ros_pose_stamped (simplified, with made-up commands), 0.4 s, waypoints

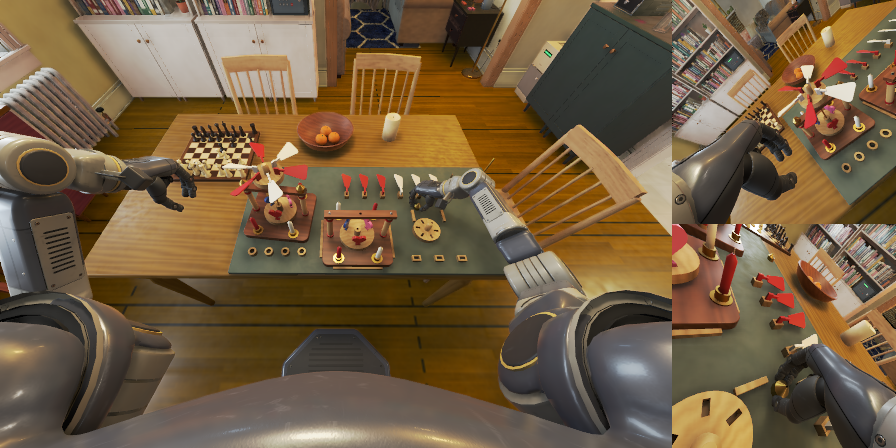R 606 -309 32, 0 1 -100, 77 64 0, 20, tips 14 29 124, 24 62 126, 6 65 125, -10 40 61, -21 40 55. L 413 340 317, 0 0 -100, -99 17 0, 23, tips 15 -27 125, 24 -66 125, 6 -66 125, -10 -40 66, -21 -39 59. Base. Head 0 58. Camera 102 0 711, 53 0 -85, 0 -100 0
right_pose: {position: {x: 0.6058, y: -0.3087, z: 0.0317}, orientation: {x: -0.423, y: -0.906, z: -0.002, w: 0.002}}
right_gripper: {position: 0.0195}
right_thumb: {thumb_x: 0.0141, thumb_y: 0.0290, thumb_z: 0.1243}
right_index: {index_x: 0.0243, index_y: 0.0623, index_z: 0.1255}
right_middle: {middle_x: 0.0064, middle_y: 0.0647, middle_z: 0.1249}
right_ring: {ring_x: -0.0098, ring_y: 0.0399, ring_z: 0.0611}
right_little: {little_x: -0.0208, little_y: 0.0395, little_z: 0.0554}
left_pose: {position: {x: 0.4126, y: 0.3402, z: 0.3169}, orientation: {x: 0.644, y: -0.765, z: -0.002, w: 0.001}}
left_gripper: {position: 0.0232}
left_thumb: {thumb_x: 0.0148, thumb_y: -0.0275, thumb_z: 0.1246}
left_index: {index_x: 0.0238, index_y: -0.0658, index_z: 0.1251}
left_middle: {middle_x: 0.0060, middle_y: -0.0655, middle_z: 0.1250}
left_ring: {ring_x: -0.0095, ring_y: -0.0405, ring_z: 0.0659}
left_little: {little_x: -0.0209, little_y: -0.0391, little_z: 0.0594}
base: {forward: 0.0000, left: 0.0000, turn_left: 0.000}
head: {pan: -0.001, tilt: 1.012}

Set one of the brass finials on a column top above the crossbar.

right_pose: {position: {x: 0.6060, y: -0.3083, z: 0.0508}, orientation: {x: -0.423, y: -0.906, z: -0.002, w: 0.001}}
right_gripper: {position: 0.0045}
right_thumb: {thumb_x: 0.0159, thumb_y: 0.0412, thumb_z: 0.1212}
right_index: {index_x: 0.0229, index_y: 0.0552, index_z: 0.1235}
right_middle: {middle_x: 0.0064, middle_y: 0.0597, middle_z: 0.1229}
right_ring: {ring_x: -0.0098, ring_y: 0.0409, ring_z: 0.0576}
right_little: {little_x: -0.0210, little_y: 0.0401, little_z: 0.0526}
left_pose: {position: {x: 0.4126, y: 0.3401, z: 0.3170}, orientation: {x: 0.644, y: -0.765, z: -0.002, w: 0.001}}
left_gripper: {position: 0.0235}
left_thumb: {thumb_x: 0.0149, thumb_y: -0.0273, thumb_z: 0.1245}
left_index: {index_x: 0.0238, index_y: -0.0657, index_z: 0.1250}
left_middle: {middle_x: 0.0060, middle_y: -0.0654, middle_z: 0.1250}
left_ring: {ring_x: -0.0096, ring_y: -0.0405, ring_z: 0.0656}
left_little: {little_x: -0.0207, little_y: -0.0391, little_z: 0.0595}
